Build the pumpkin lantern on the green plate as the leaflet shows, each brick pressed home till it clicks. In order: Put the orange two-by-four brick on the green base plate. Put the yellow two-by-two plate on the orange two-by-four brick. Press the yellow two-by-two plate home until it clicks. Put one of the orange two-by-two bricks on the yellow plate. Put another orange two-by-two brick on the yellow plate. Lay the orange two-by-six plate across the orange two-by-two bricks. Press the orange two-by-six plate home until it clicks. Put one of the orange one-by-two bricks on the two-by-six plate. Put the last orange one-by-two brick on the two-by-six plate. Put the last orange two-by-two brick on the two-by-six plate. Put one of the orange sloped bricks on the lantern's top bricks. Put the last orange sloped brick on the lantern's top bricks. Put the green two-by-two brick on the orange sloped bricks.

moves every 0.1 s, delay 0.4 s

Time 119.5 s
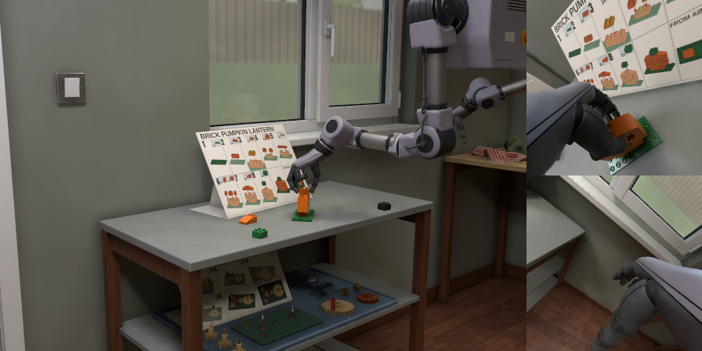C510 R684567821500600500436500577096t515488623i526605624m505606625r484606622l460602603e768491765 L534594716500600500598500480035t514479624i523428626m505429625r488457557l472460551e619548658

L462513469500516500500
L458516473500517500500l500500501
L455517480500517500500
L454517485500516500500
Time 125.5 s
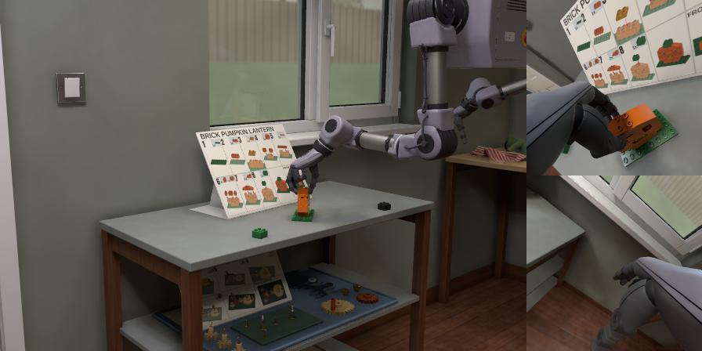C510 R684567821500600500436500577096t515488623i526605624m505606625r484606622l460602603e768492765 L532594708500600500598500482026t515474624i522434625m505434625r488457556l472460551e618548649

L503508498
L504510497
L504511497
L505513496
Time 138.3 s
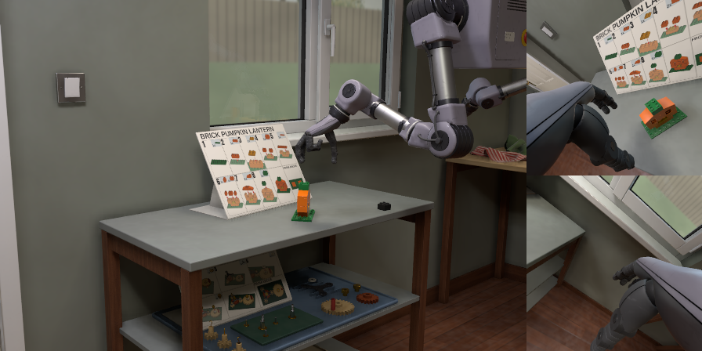C510 R684567821500600500436500577096t515488623i526605624m505606625r484606622l460602603e768491765 L542566690500600500598500481080t515501624i525406626m505405625r489460566l473462560e622545633

hold
hold
hold
hold
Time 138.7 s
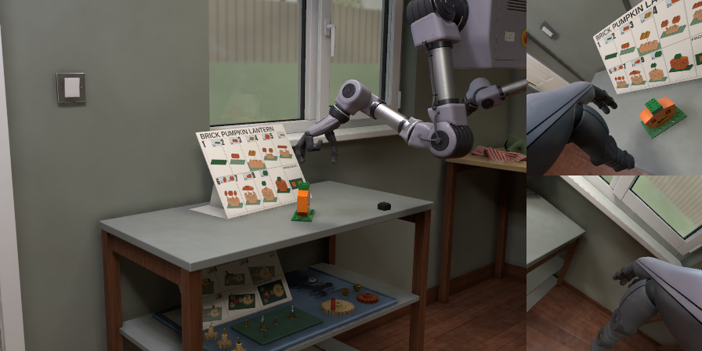C510 R684567821500600500436500577096t515488623i526605624m505606625r484606622l460602603e768492765 L542566690500600500598500481080t515501624i525406626m505405625r489460566l473462560e622545633

hold
hold
hold
hold
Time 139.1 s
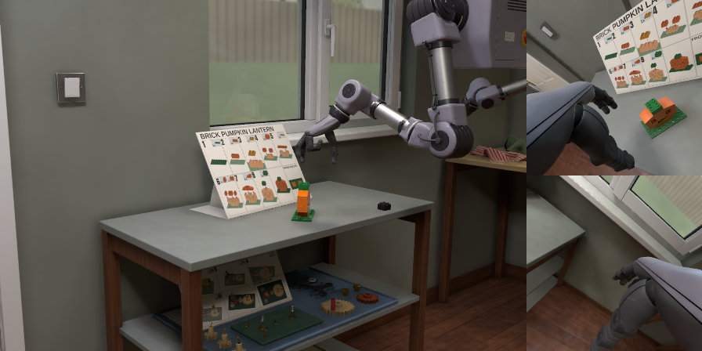C510 R684567821500600500436500577096t515488623i526605624m505606625r484606622l460602603e768492765 L542566690500600500598500481080t515501624i525406626m505405625r489460566l473462560e622545633

done
